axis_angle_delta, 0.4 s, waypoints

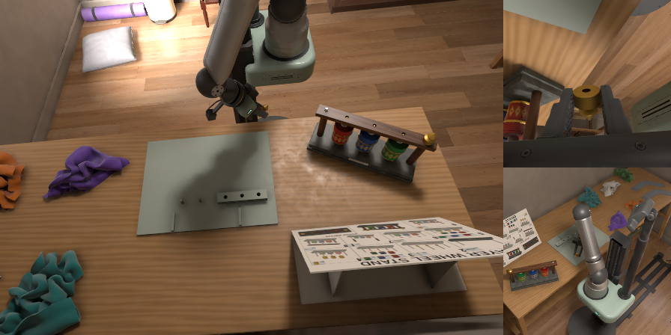R -70 -285 126, 53 21 -82, -43 90 -5, 27. Base. Camera -89 -856 833, -3 47 -88, 100 -6 -6

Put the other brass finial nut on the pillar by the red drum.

position: 9.0 -2.1 4.5; rotation: 0.40 -0.91 -0.12 25.1; gripper: 1.5
